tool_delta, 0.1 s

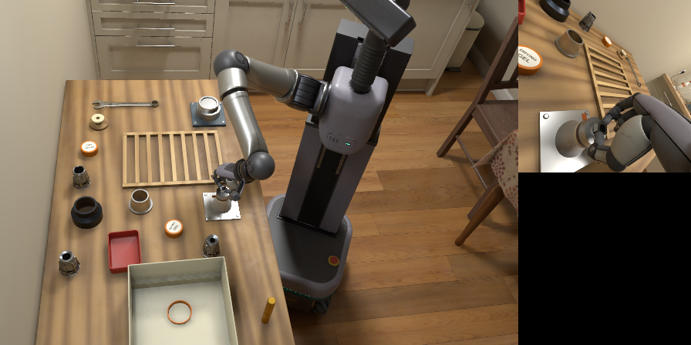R 47 1088 867, 0 100 0, -75 0 66, 6, tips 14 25 90, 15 51 92, 6 38 53, -9 36 47. Base. Camera 1164, 10 75 65, 99 -13 0

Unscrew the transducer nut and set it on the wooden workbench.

R503502501500500427494t501505498i501492496m500500501r500500500 B500500500
